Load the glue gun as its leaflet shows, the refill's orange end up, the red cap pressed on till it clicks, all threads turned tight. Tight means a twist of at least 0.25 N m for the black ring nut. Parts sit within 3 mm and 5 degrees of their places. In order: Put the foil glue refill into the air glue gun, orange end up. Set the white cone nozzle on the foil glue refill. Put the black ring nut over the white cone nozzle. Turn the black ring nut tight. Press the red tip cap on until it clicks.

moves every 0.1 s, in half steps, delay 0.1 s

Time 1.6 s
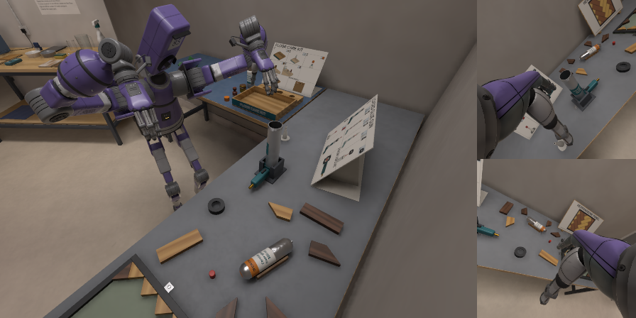C542 R429595397500600500554500416096t515488623i521606624m504606625r487607622e348581408 L521596468500600500446500584096t515512623i521394624m504394625r487393622e517594547

hold
R500496500 L500496500
R499486502e506498497 L500486500e503498490
R499474502e509490496 L499474502e505492487
R500462500e509480496 L499462502e504482484
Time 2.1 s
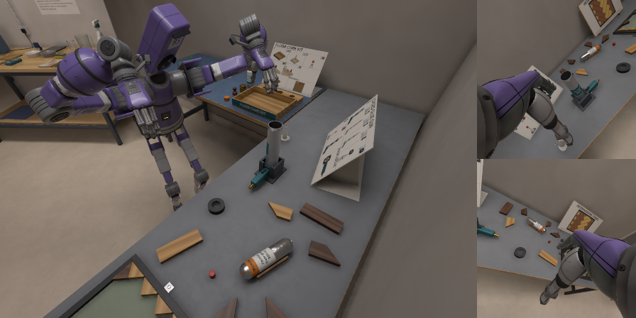C542 R429593398500600500554500416096t515488623i521606624m504606625r487607622e349580408 L521594468500600500446500584096t515512623i521394624m504394625r487393622e517594546

R500452500498500499500e510470499 L499452502498500499500e504474481
R499444502e511464501 L500444500e503468479
R499448502e507462504 L500450500e500464484
R500458500e504464505 L500458500e499466490
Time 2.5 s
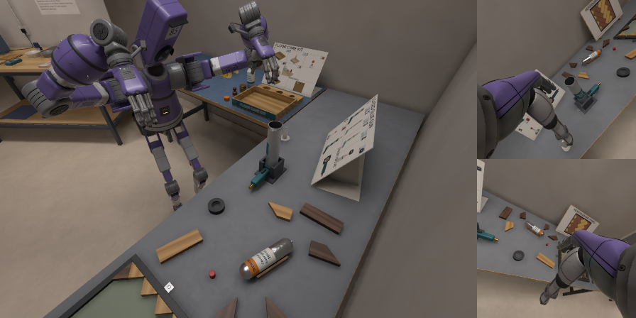C542 R429582398501600499554499416096t515488623i521606624m504606625r487607622e351574408 L521583468501600499446501584096t515512623i521394624m504394625r487393622e518588542

R500468500e501470503 L499466502e499472495
R500466500e501470503 L500466500e499470495
R499464502e501466503 L500464500e498468496
R499456502e500460504 L499456502e499464495
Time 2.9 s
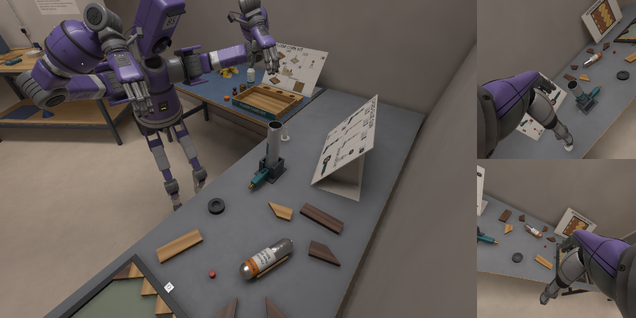C542 R429574398500600499554499416096t515488623i521606624m504606625r487607622e352567409 L521575468501600499446501584096t515512623i521394624m504394625r487393622e518582541

R499452502498500499500e499454506 L499452502e498458496
R500448500e500452509 L497450501498500499500e495456497
R500456500e500456509 L500456500e495460497
R500458500e497456510 L500456500e494458499
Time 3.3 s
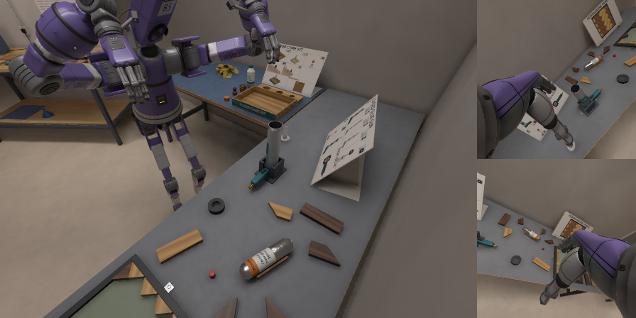C542 R428564398501600498554498416096t515488623i521606624m504606625r487607622e352558410 L520565469501600498446502584096t515512623i521394624m504394625r487393622e517573540

R499456502e496454511 L500456500e493456501
R500454500e497452514 L500454500e491456500
R500458500e496454516 L500458500e490460497
R501466498e493456517 L501466498e490462501
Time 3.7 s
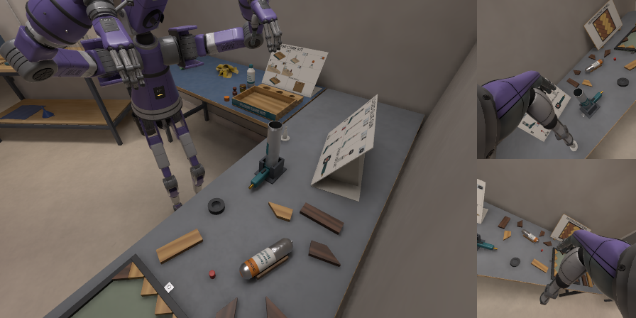C542 R428555398501600498554498416096t515488623i521606624m504606625r487607622e351548413 L520555469501600498446502584096t515512623i521394624m504394625r487393622e516564540

R502480497502500501500e494468515 L502480497503500499500e490472501
R503496495e500484509 L503494495e493488496
R503502495502500501500 L503500495502500501500e496498495
R502508497 Le499506493
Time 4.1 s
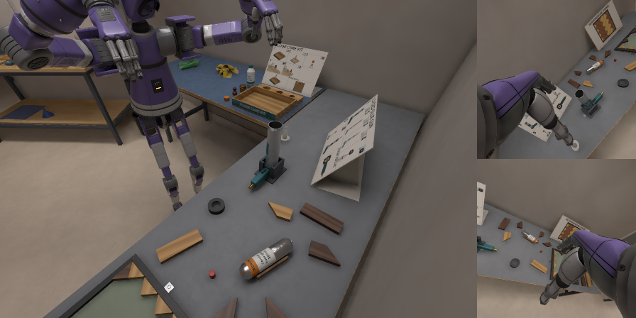C542 R429551398500600499554500416096t515488623i521606624m504606625r487607622e350541416 L521552468501600500446501584096t515512623i521394624m504394625r487393622e513558540

hold
L499496502
hold
B502501501
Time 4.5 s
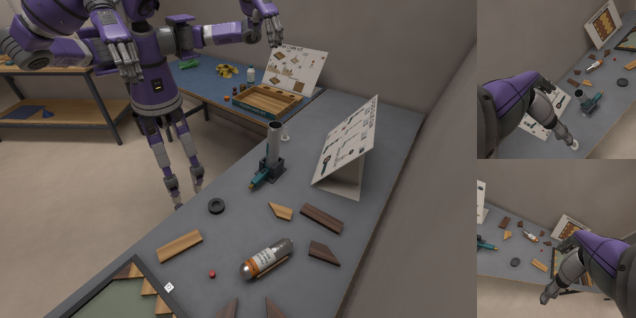C542 R429552397499600500554500416096t515488623i521606624m504606625r487607622e350541416 L521553468500600500446500584096t515512623i521394624m504394625r487393622e513559539

B508504505
B518509511
B530515517
B540520523
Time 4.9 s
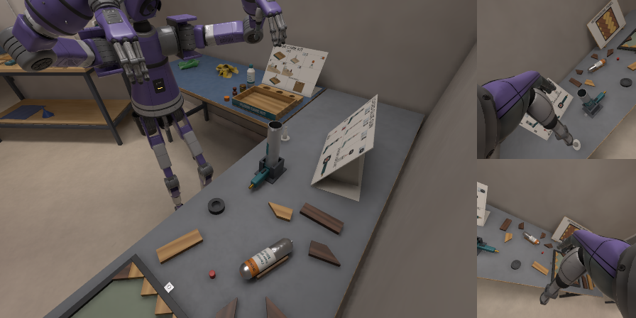C542 R435551396500600500556500417096t515488623i521606624m504606625r487607622e355541413 L526552468501600500444501583096t515512623i521394624m504394625r487393622e516559539

B547524528
B553527531
B557529533
B558530534
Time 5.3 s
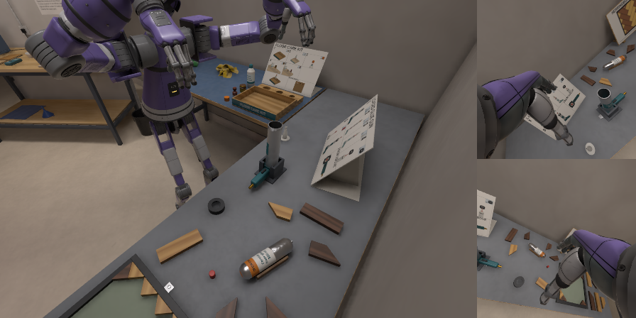C542 R467551388500600500563500422096t515488623i521606624m504606625r487607622e383541400 L551552468500600500438500578096t515512623i521394624m504394625r487393622e534559538

B558530534
B556529533
B549525529
B543522526
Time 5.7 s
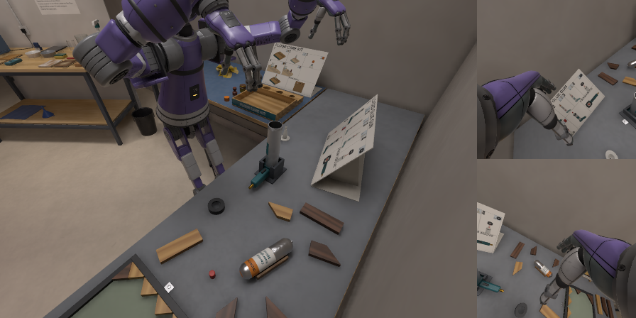C542 R505552383499600500570501429096t515488623i521606624m504606625r487607622e419541386 L580553470500600500430500572096t515512623i521394624m504394625r487393622e555559538

B534517520
B524512514
B512506508
hold
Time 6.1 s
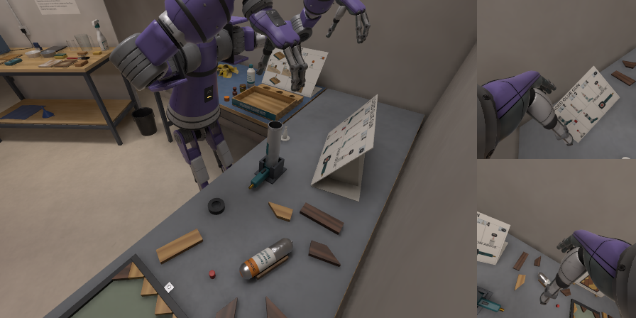C542 R525552382499600500574501433096t515488623i521606624m504606625r487607622e442541380 L596553473500600500426500568096t515512623i521394624m504394625r487393622e569559540

hold
hold
hold
hold
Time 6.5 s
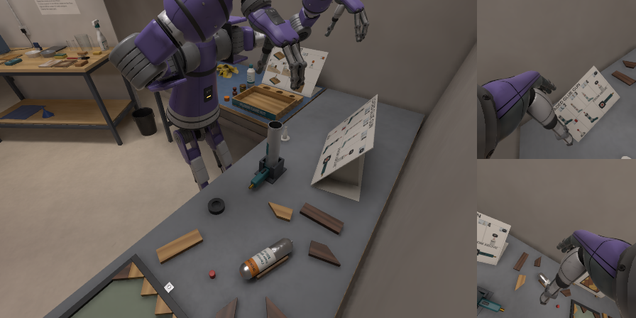C542 R524551383500600500574500433096t515488623i521606624m504606625r487607622e444541380 L594552474501600500426500568096t515512623i521394624m504394625r487393622e569559541

hold
hold
hold
R500500500
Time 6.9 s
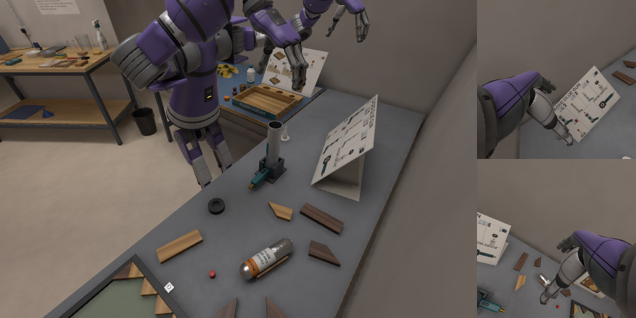C542 R524551382500600500574500433096t515488623i521606624m504606625r487607622e444541380 L595552474500600500426500567096t515512623i521394624m504394625r487393622e570559540

hold
hold
Rr500499500
Ri501500500m501500500r500480501
Ri502500500m502500500r501448487
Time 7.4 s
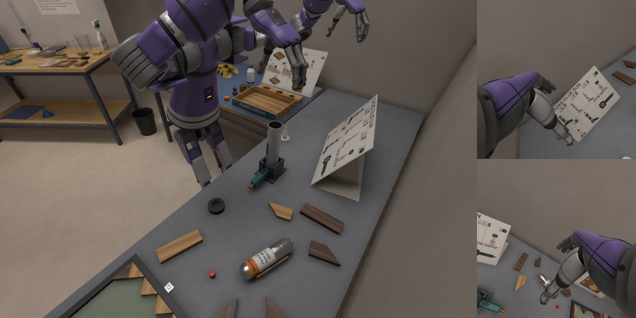C542 R524552382500600500574500433096t515488623i521606624m504606625r487607622e444541380 L595552474500600500426500567096t515512623i521394624m504394625r487393622e570559540

Rr502437457
Ri502500500r502457447
Rr502485460
Rr501498486
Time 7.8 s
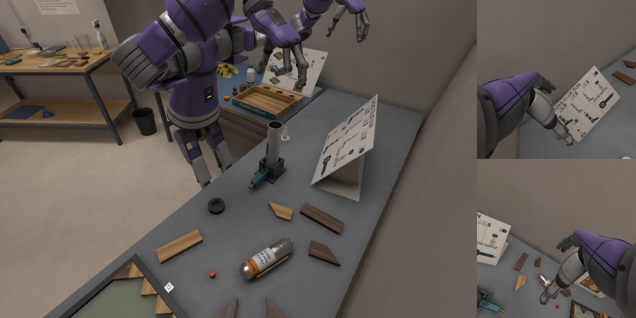C542 R524552382500600500574500433096t515488623i523605624m506606625r489541584e444541380 L595552474500600500426500567096t515512623i521394624m504394625r487393622e570559540

Rr500500494
R499502497t500503501i500494501m500497500
R495510488t500508501i500489501m500492500r500501497
R489522475499502497500t500512501i500486501m500488500
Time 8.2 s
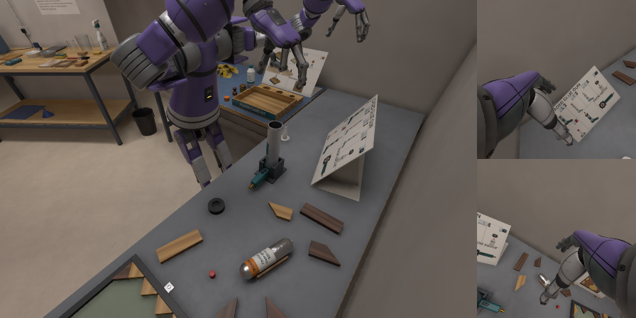C542 R524552382500600500574500433096t515488623i524604625m506606625r490540567e444541379 L595552474500600500426500567096t515512623i521394624m504394625r487393622e570559540

R480542454499506495500t500511500i500489500m500488500
R472560436498508492500t500510500i500496500m500490500
R467572428498506492500t500506500i500498500m500495500
R466576426498506492500t500505500i500498500
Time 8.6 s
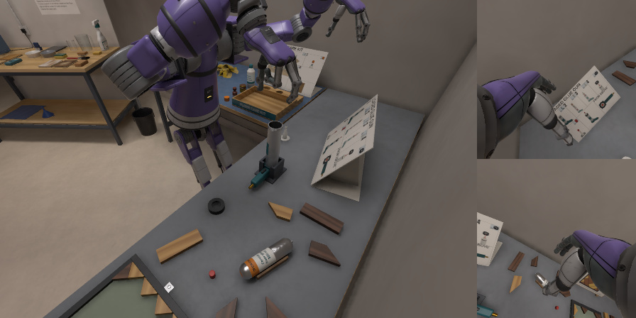C542 R521560373503600499572497430074t515502624i524589626m506592625r490540566e436547377 L595552474500600500426500568096t515512623i521394624m504394625r487393622e570559541

R469576429498508492500t500513500i499493500m500495500r500500498
R468580431498508492500t499500500i500499500m501499500r500500501
R470582432496508491500t500497500r500500501
R471582433496508491500t500494500r500500501
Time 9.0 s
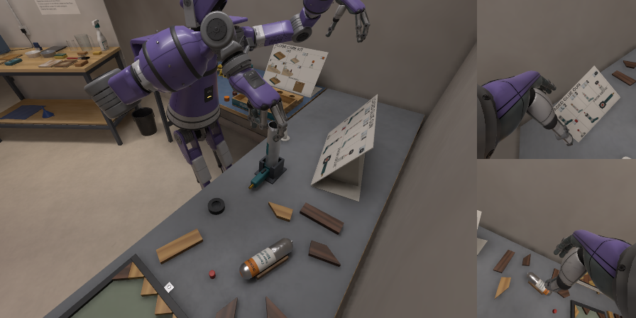C542 R514576358509600497568492427060t515511624i523585626m506587625r490540565e423558375 L595552474500600500426500567096t515512623i521394624m504394625r487393622e570559541

R472584436498508492500
R471588438498506492500
R472588440496506491500
R474588444495508493500
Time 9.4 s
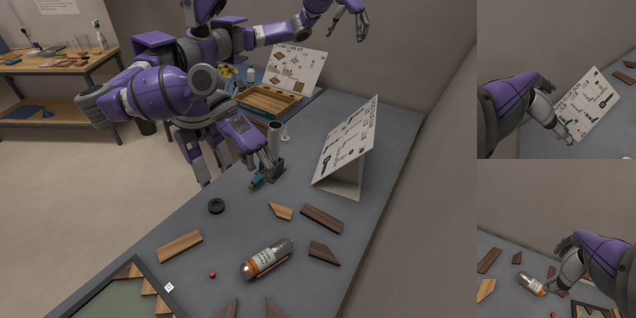C542 R508594344515599494563486424068t515506624i524588626m507589625r490540566e412566376 L595552474500600500426500567096t515512623i521394624m504394625r487393622e570559541

R475592447495508493500
R478598450496508491500
R478600453496508491500
R481600457496506491500e493524505
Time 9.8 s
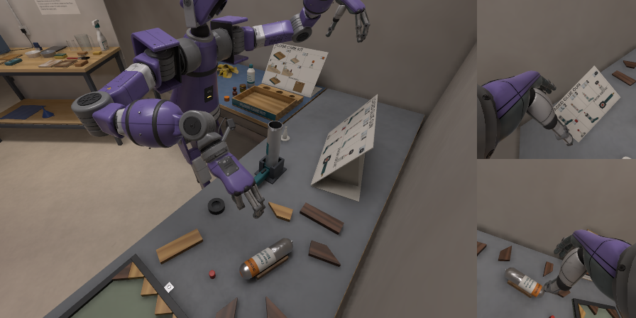C542 R503614333520598490558480421068t515506624i524588626m507589625r490540566e406573378 L595552474500600500426500567096t515512623i521394624m504394625r487393622e570559541

R482604462495506493500
R487602470495508493500
R491604479495508493500
R493602484495506493500
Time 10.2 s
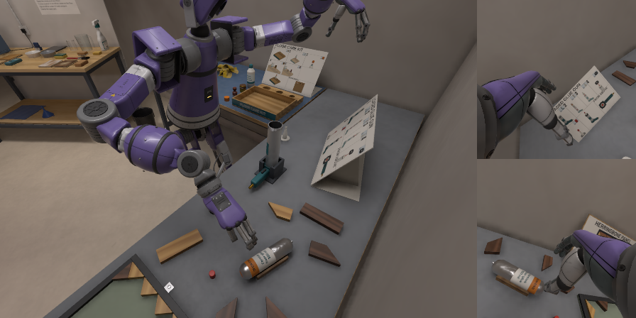C542 R499635324525596487553475419068t515506624i524588626m507589625r490540566e406579378 L595552474500600500426500567096t515512623i521394624m504394625r487393622e570559540

R495574493497504494500
R497550498498504496500
R501522498
hold
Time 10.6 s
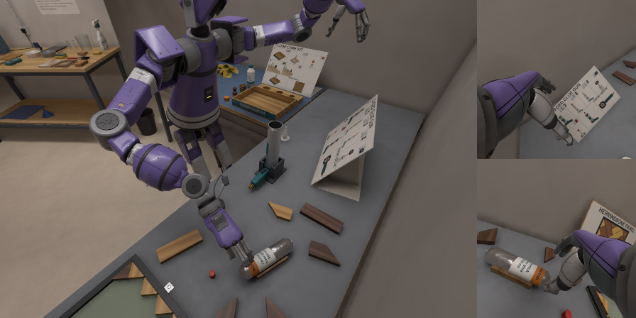C542 R498652322528595483549471418068t515506624i524588626m507589625r490540566e409587380 L595552474500600500426500567096t515512623i521394624m504394625r487393622e570559540

hold
hold
R503512499500498500500
R507526495
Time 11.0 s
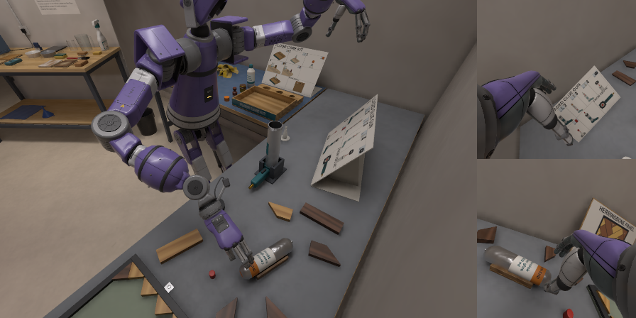C542 R499653322528594483549471418068t515506624i524588626m507589625r490540566e409588380 L595552474500600500426500567096t515512623i521394624m504394625r487393622e570559540

R517548491500498500500
R520564489
R522568490
R518558489
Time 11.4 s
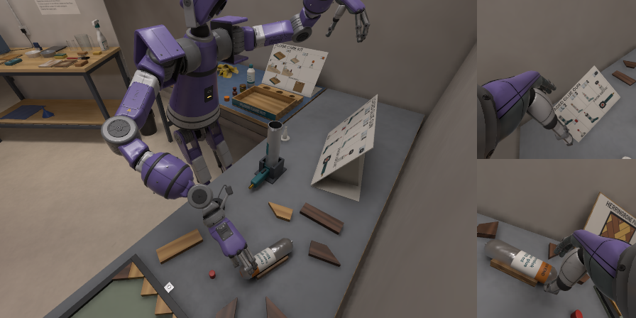C542 R501662321528595484550471418068t515506624i524588626m507589625r490540566e415594380 L595552474500600500426500567096t515512623i521394624m504394625r487393622e570559540

R514542492e532538513
R507530495e520532514
R504516498500500500500
hold
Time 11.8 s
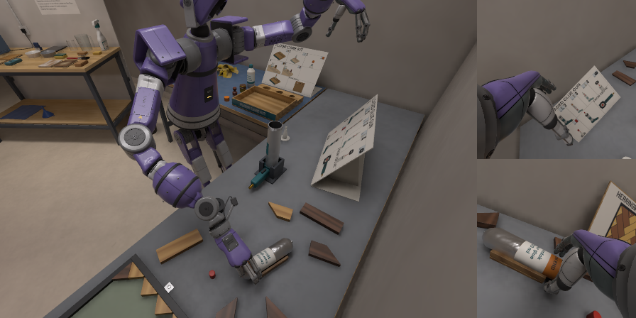C542 R504672319528595484550471418068t515506624i524588626m507589625r490540566e422601383 L595552474500600500426500567096t515512623i521394624m504394625r487393622e570559540

hold
hold
Rt500505500i500496500m500495500
hold
Rt500505500i500496500m500495500
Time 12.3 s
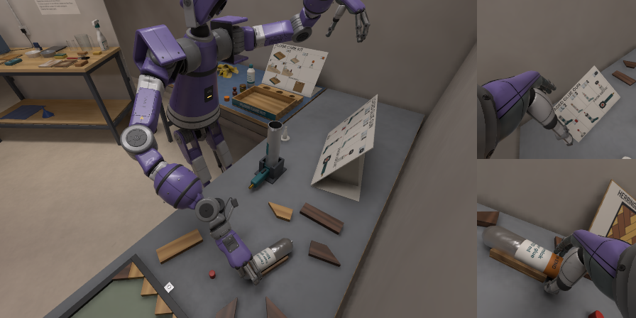C542 R505673319528595484550471418066t515506624i524587626m507588625r490540566e422602383 L595552474500600500426500567096t515512623i521394624m504394625r487393622e570559541

Rt500504500i500496500m500495500
Rt500504500i500496500m500495500
Rt500504500i500495500m500495500
Rt500504500i500495500m500495500
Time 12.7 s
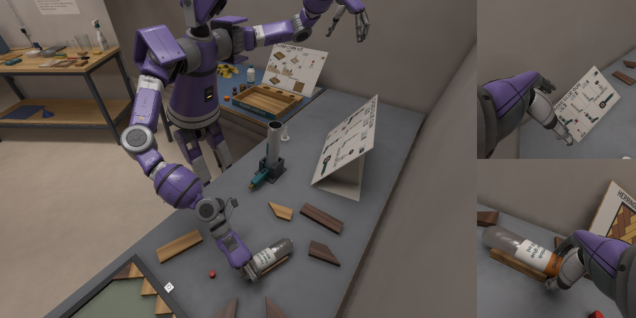C542 R505673319528595484550471418054t515512624i524582626m507581625r490540566e422602383 L595552474500600500426500567096t515512623i521394624m504394625r487393622e570559541

Rt500504500i500495500m500495500
Rt500504500i500494500m500495500
Rt500504500i500494500m500495500
Rt500499500i500498500m500499500
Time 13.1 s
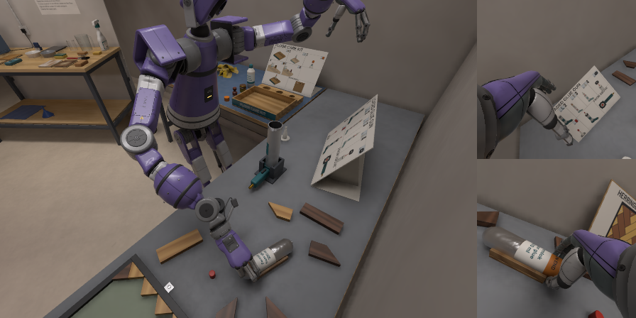C542 R505673319528595484550471418045t515516625i524576626m507575626r490540566e422602383 L595552474500600500426500567096t515512623i521394624m504394625r487393622e570559541

Rt500509499i500497499m500497499r500500499
Rt501518497i499493499m499493498r500500497
Rt502525495i499490498m499490497
R502490501502500501500i499489498m499489497r500500497
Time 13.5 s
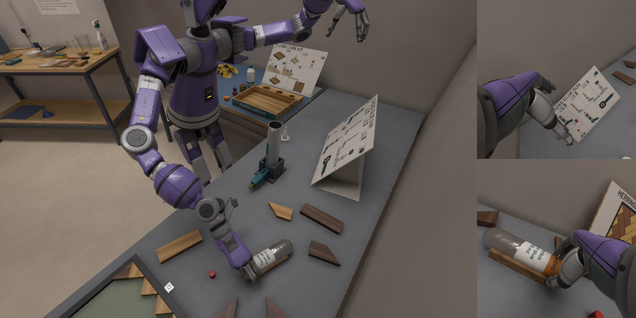C542 R505673319528595484550471418042t515517625i524574625m507574625r490540565e422602383 L595552474500600500426500567096t515512623i521394624m504394625r487393622e570559541

R505476503502500504500t502524494i499487497m500487496r500500497
R510462503504502509500
R513452505506502513500r500500497
R518446508508502514500r500501497
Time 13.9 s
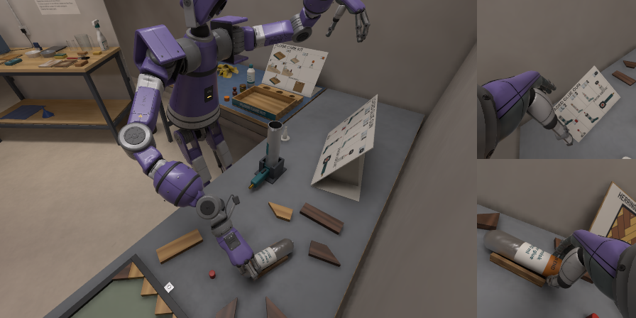C542 R506669319525596485550474418039t514519624i524573625m507573625r490540561e422598381 L595552474500600500426500567096t515512623i521394624m504394625r487393622e570559540

R521446512509502512500
R528446516509500512500r500501497
R531448518509500512500
R537448521506500513500
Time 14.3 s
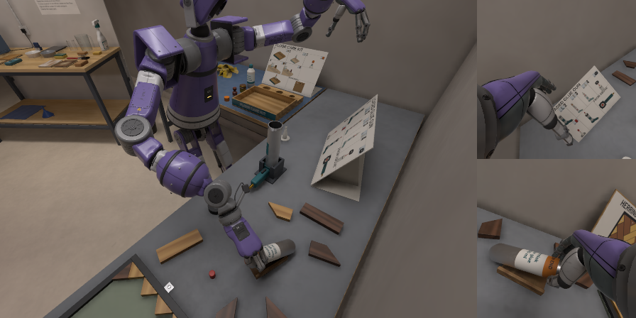C542 R510658322516598491551484416039t514519624i524572625m507573625r490541558e425590378 L595552474500600500426500567096t515512623i521394624m504394625r487393622e570559540

R539452524506500513500r500501499
R545452526507500511500
R549456528508500509500
R552458530506500510500
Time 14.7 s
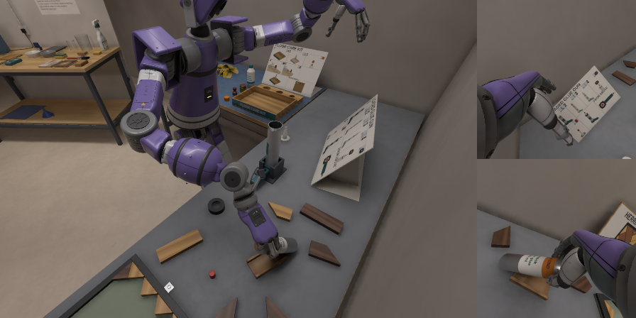C542 R518648327507600496552493415038t516519624i524571625m506573625r490542556e433586377 L595552474500600500426500567096t515512623i521394624m504394625r487393622e570559540

R553456532506500510500
R549446530505500507500
R536434523
R521418516499494502500i499492498r500501500
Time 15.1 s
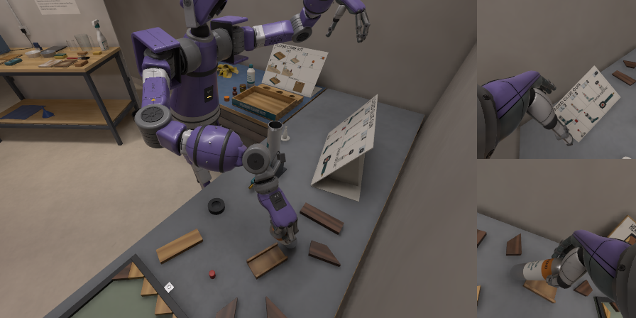C542 R528639333500600500552500415037t516519624i524570625m506573625r490543556e443582377 L595552474500600500426500567096t515512623i521394624m504394625r487393622e570559540

R510402519499484502500
R503398531498478503500
R500400548495474504500
R501410563495472504500
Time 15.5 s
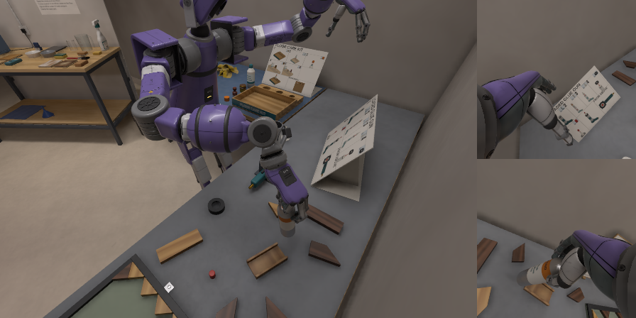C542 R531620338498600499560500420036t516520624i524569625m506573625r490543556e443574376 L595552474500600500426500568096t515512623i521394624m504394625r487393622e570559540

R502416573497472505500
R503422580497472505500
R502424586497470505500
R501430591495470504500
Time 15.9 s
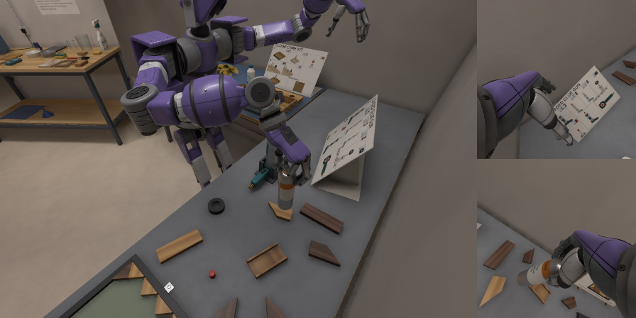C542 R531602352496600494575499434036t516520624i524569625m506573625r490544556e440566375 L595552474500600500426500567096t515512623i521394624m504394625r487393622e570559541

R502434593495472504500
R501438595495472504500
R502440598496472502500
R502444598496472502500
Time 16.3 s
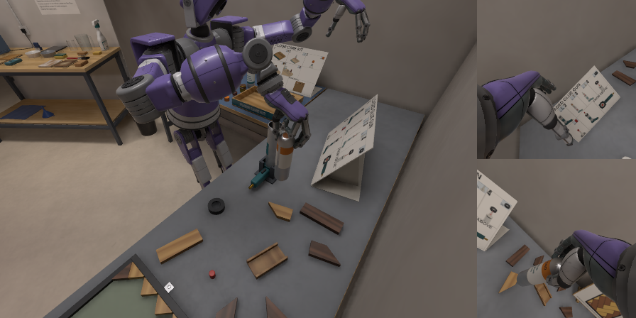C542 R532588372494599489587499451036t516520624i524569625m506573625r490544556e441560375 L595552474500600500426500567096t515512623i521394624m504394625r487393622e570559540

R504444599496472502500
R503446600495472504500
R501450599495472504500
R500452601495472501500
